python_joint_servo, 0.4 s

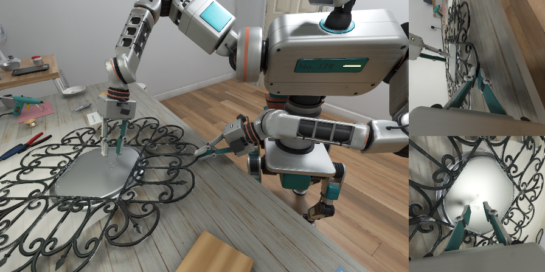R joints 33 128 -39 110 113 -41 141, 504 -704 71, 35 -23 -91, 76 -49 42, 36. L joints 94 -17 -90 81 -138 40 -82, 446 -413 29, 5 -87 -50, 2 50 -87, 6. Torso joints 126. Camera 962 -273 479, -80 -19 -57, -19 98 -6
right.servo_j([0.570, 2.233, -0.673, 1.925, 1.978, -0.710, 2.469])
right.gripper.move(0.036)
left.servo_j([1.634, -0.299, -1.574, 1.422, -2.416, 0.696, -1.440])
left.gripper.move(0.006)
torso.move(0.126)

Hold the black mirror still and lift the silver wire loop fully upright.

right.servo_j([0.660, 2.302, -0.674, 1.979, 2.114, -0.809, 2.379])
left.servo_j([1.632, -0.296, -1.571, 1.420, -2.391, 0.692, -1.447])
left.gripper.move(0.017)
